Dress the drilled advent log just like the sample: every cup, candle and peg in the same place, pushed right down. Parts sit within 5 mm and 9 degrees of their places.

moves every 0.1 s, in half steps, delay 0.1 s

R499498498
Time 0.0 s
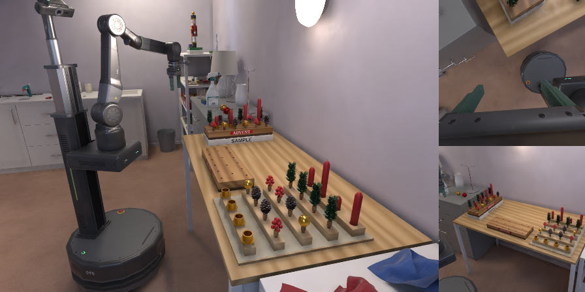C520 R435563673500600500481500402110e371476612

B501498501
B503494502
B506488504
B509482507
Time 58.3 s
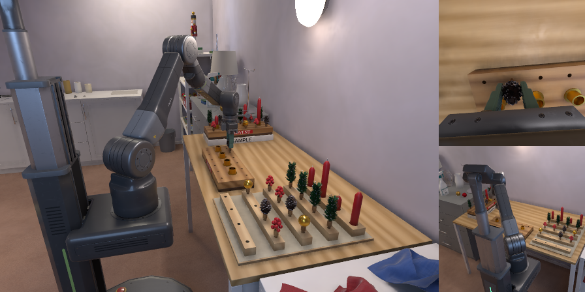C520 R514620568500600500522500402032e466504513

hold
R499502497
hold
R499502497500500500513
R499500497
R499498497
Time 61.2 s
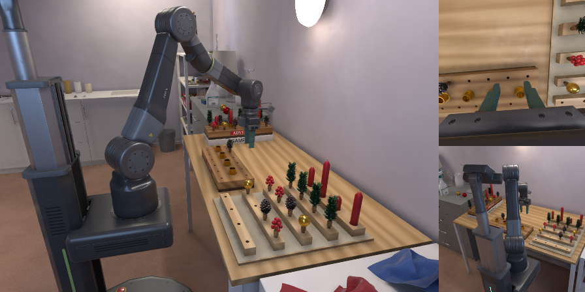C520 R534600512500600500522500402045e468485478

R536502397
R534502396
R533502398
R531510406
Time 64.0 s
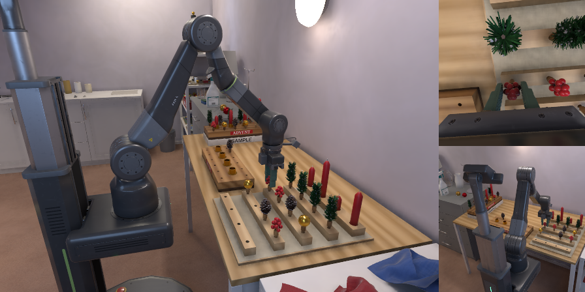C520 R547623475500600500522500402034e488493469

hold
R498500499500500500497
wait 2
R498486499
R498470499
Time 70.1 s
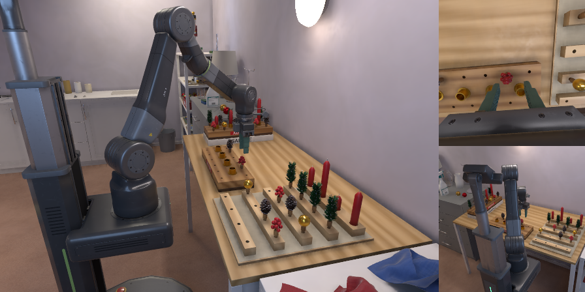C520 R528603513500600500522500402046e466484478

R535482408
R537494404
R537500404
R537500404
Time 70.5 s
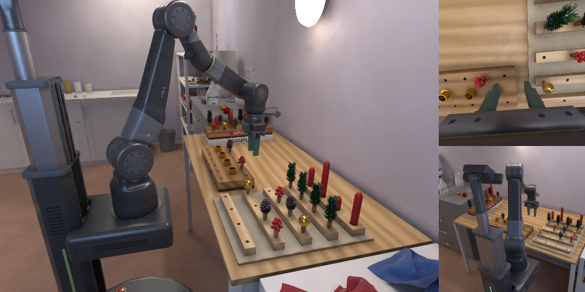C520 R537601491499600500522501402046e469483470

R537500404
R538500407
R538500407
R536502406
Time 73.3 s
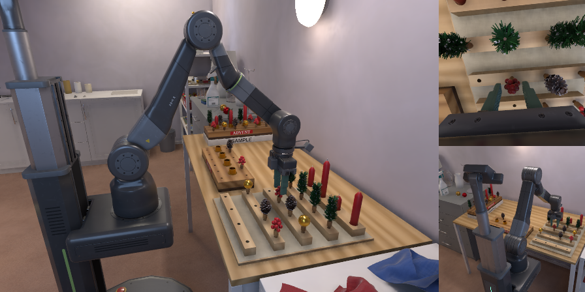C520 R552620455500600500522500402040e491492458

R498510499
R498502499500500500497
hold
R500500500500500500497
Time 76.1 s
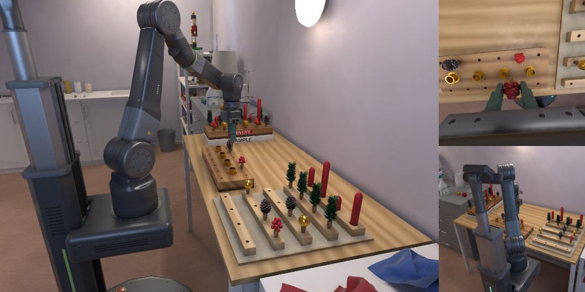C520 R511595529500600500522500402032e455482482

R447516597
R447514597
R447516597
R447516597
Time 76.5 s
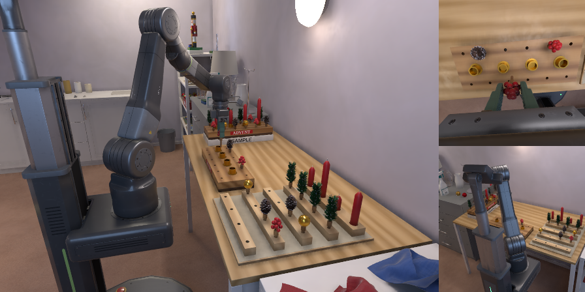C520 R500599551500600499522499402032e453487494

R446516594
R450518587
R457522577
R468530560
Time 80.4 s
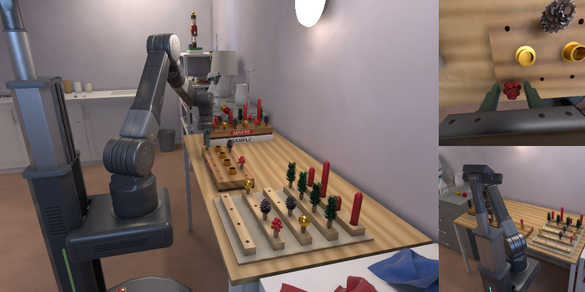C520 R485621579500600500522500402046e450502517

R499446497
R501436494
R507430477
R516432454
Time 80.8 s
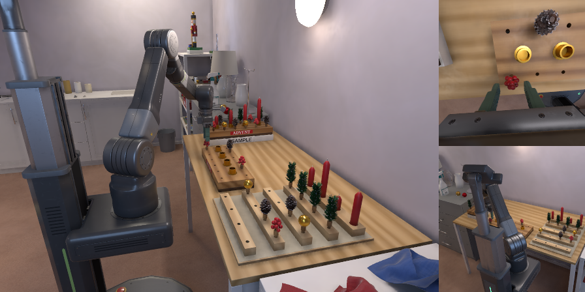C520 R485610578500600500522500402046e449496510

R528450427
R534472405
R539488396
R539496394
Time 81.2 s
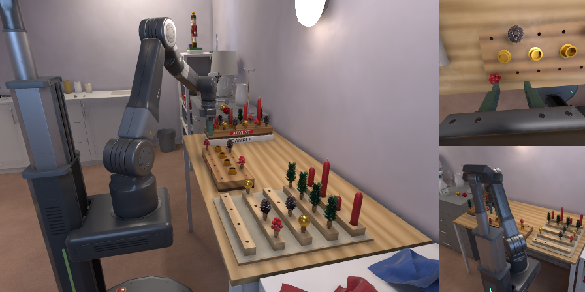C520 R491601561500600500522500402046e450487496

R539502394
R539502394
R540502393
R540502393
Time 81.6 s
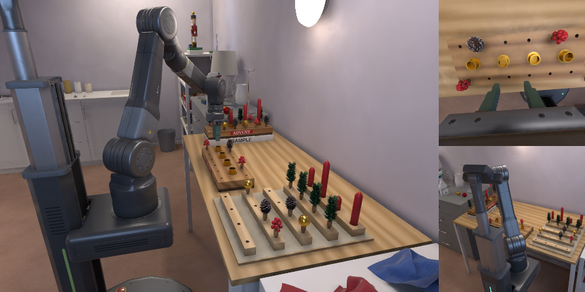C520 R500601539499600500522501402046e453482484

R539502394
R539500394
R539502394
R539502394
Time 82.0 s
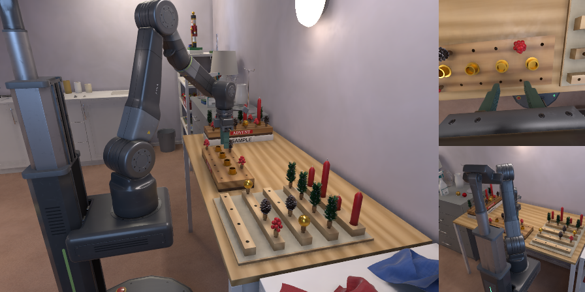C520 R509602514499600501522501402046e455480474

R539502394
R539502394
R539502394
R541502395
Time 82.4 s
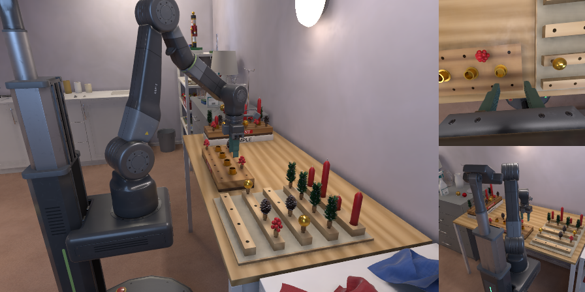C520 R517602494499600501522501402046e458478466

R538510403
R531520415
R525530437
R518538455
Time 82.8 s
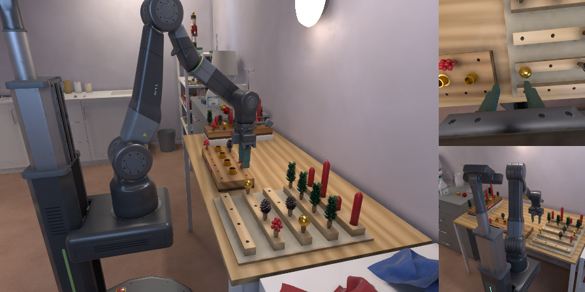C520 R524605475499600501522501402046e464479462

R511536474
R504528488
R500514496
hold
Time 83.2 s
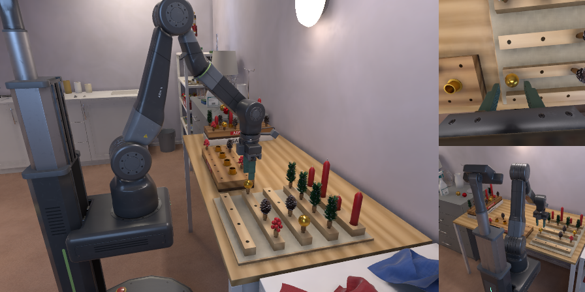C520 R526612470499600500522500402046e469482463

hold
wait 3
R497500501
hold
R499500502
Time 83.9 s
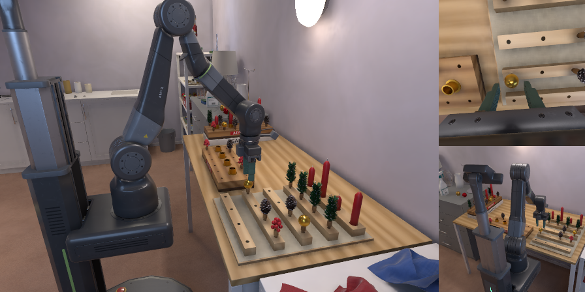C520 R526613470500600500522500402046e469482463

hold
hold
R498512499501500498497
R498526499
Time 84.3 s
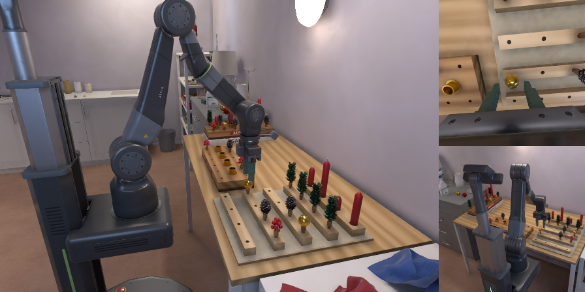C520 R526615470500600500522500402046e470482463

R498538499500500500500
R498540499
R498532499500500500497
R498520499
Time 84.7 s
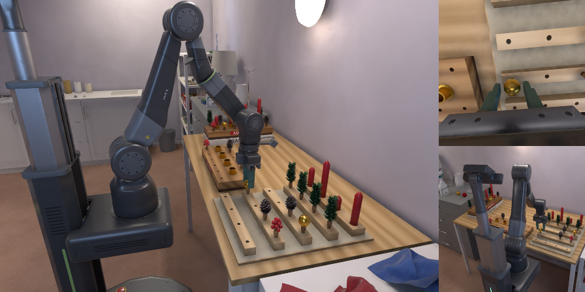C520 R526622470500600500522500402040e476485466

R498510499500500500497
hold
R498498499500500500497
hold
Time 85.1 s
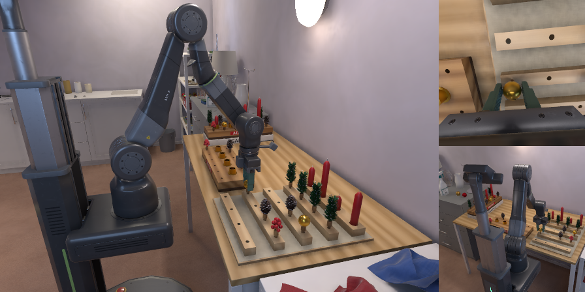C520 R526623470500600500522500402034e477486466

R498498499500500500497
hold
R500496500
R500484500500500500497
R498470499
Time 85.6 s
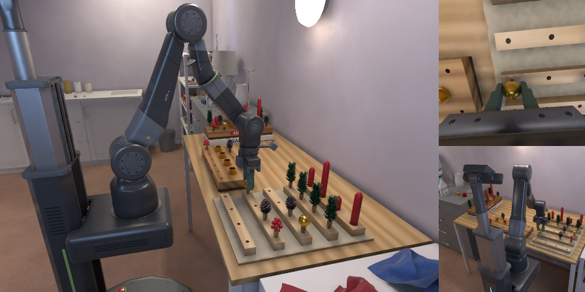C520 R526622470500600500522500402032e476485466

R496452498
R496438503
R490432520
R482434540
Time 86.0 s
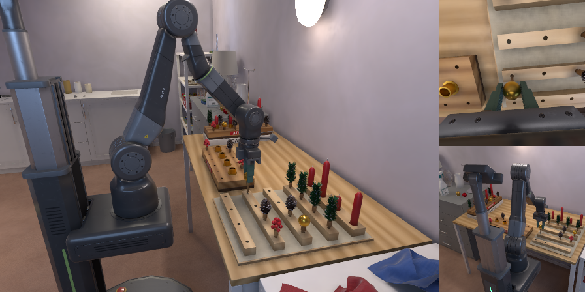C520 R526611471500600500522500402032e466480463

R471450566
R463470587
R460486598
R459494600
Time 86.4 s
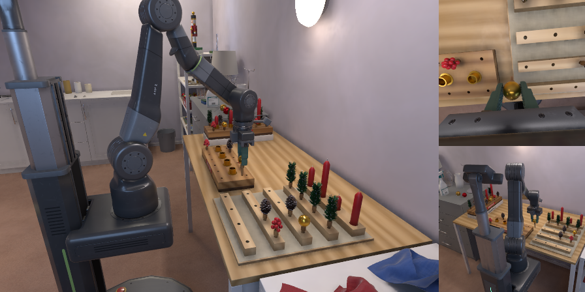C520 R520602486500600500522500402032e457478465

R457500599
R457502599
R457500599
R459498600
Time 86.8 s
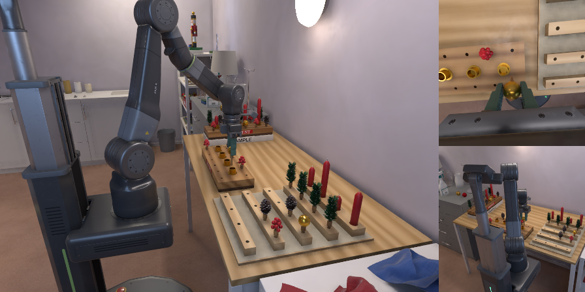C520 R511602507500600499522499402032e454479473

R459500600
R459500600
R458500597
R458498597
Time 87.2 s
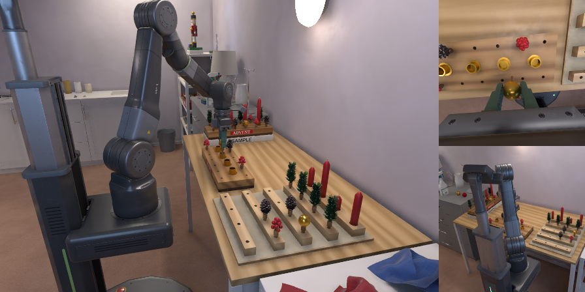C520 R502602529500600499522499402032e452482483

R458500597
R460500598
R462510589
R467520575
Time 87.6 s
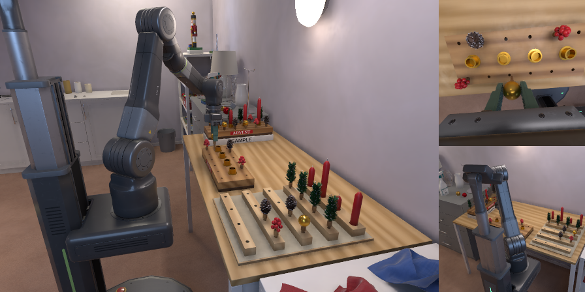C520 R493602550500600499522499402032e450486494

R476530557
R482536540
R491534522
R496526509
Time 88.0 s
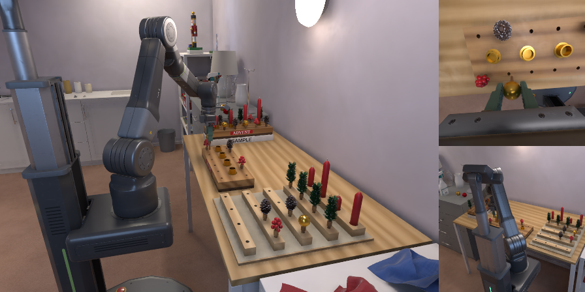C520 R488609562500600499522500402032e450491503

R497512501
R498504499
hold
hold
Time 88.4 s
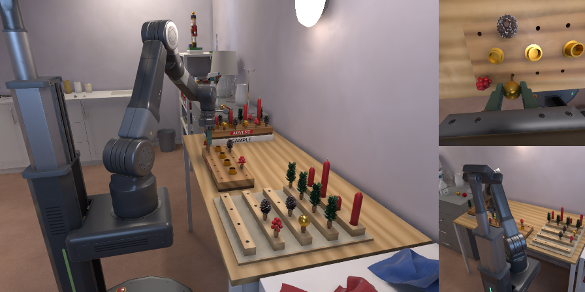C520 R488612563500600500522500402032e451492504

hold
hold
R500498496
hold
hold
R501498498
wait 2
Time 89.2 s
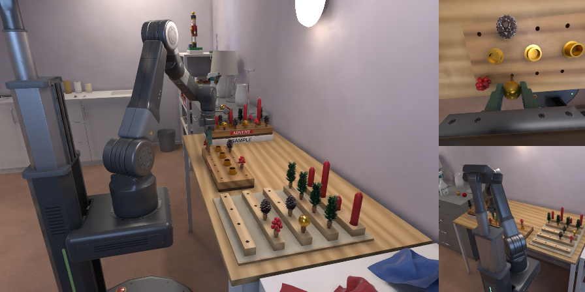C520 R488612563500600500522500402032e451492504

R499504497
R499510497
R499518497
R499522497
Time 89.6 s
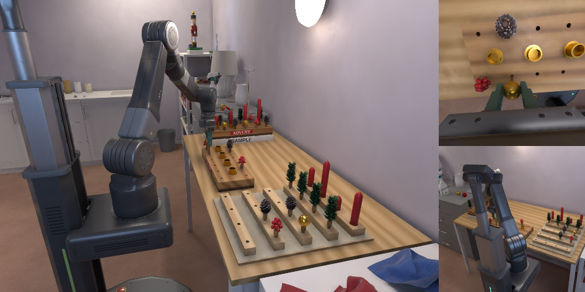C520 R488614562500600500522500402032e451493505

R498528499
R498532499
R499532497
R501524498
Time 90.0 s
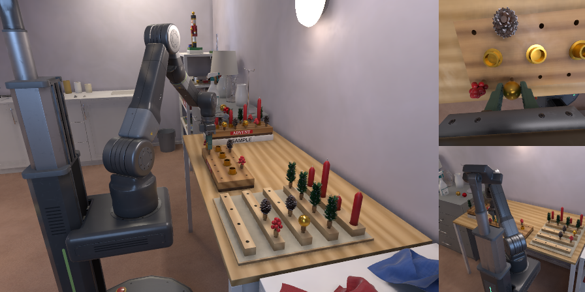C520 R488620562500600500522500402032e452495508

R501514498
hold
R499502497
hold
R499500497501500498514
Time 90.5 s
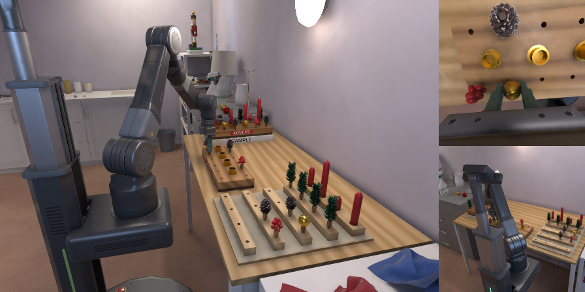C520 R488622562500600500522500402032e452496509

hold
R498498499500500500500
hold
hold
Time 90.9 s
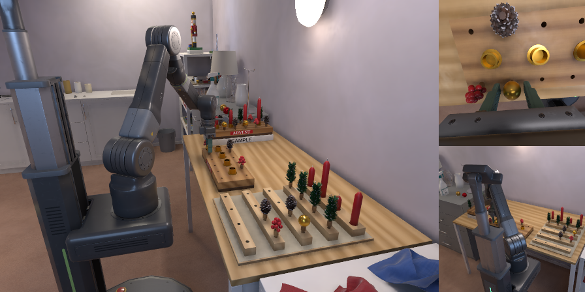C520 R488622563500600500522500402046e452496509

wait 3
R501482498
R501464498
R500448496
R500438491
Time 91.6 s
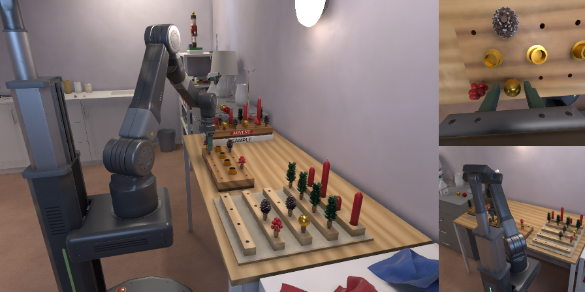C520 R488617562500600500522500402046e451493505

R510434471
R520438447
R527456420
R531476402
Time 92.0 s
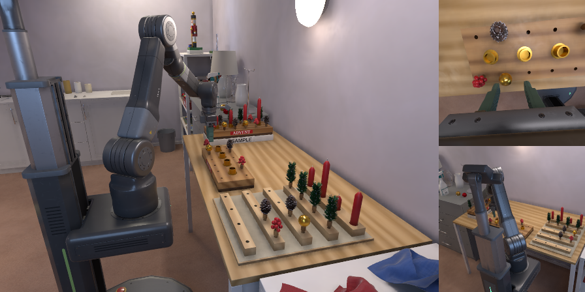C520 R491604555500600501522500402046e450486493

R537488395
R537494395
R537496395
R536496393
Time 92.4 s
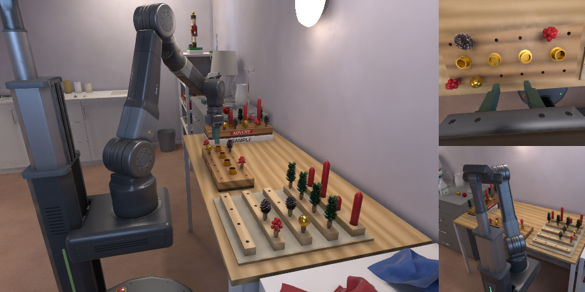C520 R499602533500600501522501402046e451481481

R536496393
R538496394
R538496394
R538496394
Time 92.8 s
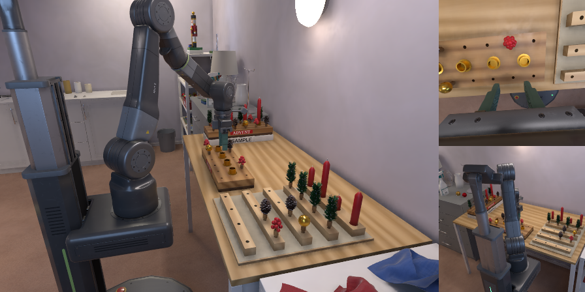C520 R507601510500600501522501402046e452478470

R538496394
R538496394
R538496394
R538496394
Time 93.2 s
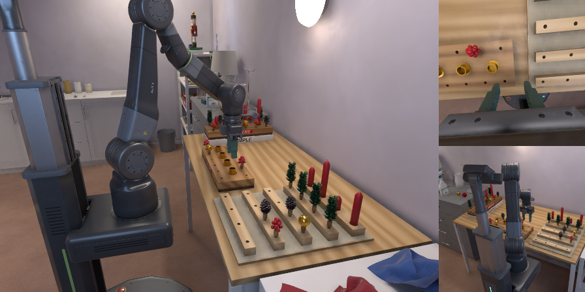C520 R515600487500600501522501402046e454477462

R538496394
R538496394
R539496394
R539496394
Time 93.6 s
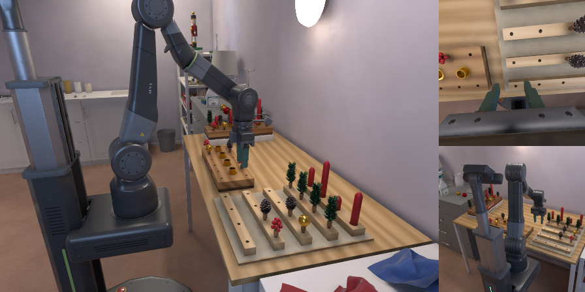C520 R522600465500600501522501402046e457477455

R539496394
R539498396
R535508403
R531520415
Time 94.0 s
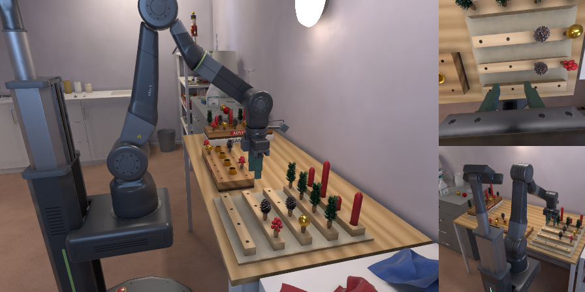C520 R530599443500600501522501402046e464478449

R524532434
R517538453
R509534473
R504526488
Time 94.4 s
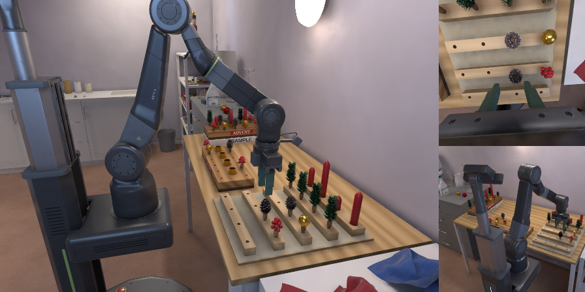C520 R535606430500600501522501402046e473482446

R501514498
hold
hold
hold
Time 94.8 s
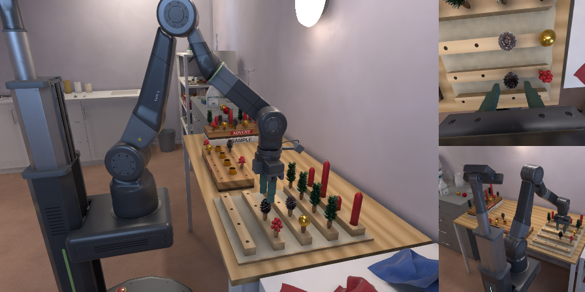C520 R536609429500600500522500402046e475483446

R497500501
R497502501
R497510501
R499520502500500500497
R499532502
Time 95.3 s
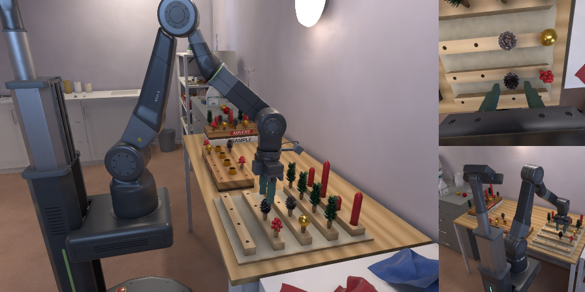C520 R535611429500600500522500402046e477483446

R499538502
R499540502
R497536501500500500497
R497526501
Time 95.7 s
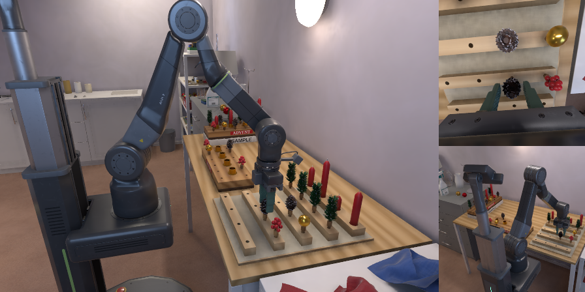C520 R535620430500600500522500402040e483487446

R497516501500500500497
hold
R498502499501500498497
hold
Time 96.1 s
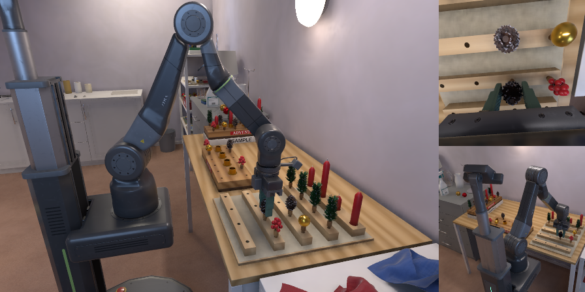C520 R535622429500600501522501402034e485488446

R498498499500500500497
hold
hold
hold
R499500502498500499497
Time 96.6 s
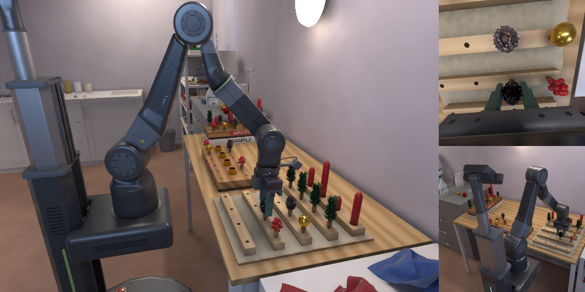C520 R535622429500600501522501402033e485488446

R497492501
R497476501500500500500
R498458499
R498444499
